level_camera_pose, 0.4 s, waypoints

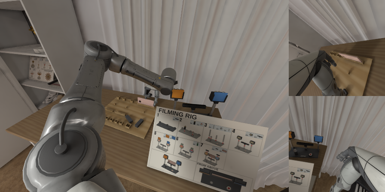R 530 265 206, -27 95 13, 56 4 83, 104, tips 9 -10 133, 25 112 135, 7 113 135, -11 113 131. L 39 432 605, -16 98 -10, 60 2 -80, 56, tips 10 -1 134, 16 -99 136, 6 -47 80, -11 -44 71. Base. Head 46 33. Camera 586, 0 55 84, 100 0 0
R633566302473595513556504583104t500500500i500500500m500500500r500500500 L510608401484598490560502420056t500500500i500500500m500500500r500500500 B500500500 E500500

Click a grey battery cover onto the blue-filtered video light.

R633566301 L477630395480597486558500418056i500499500
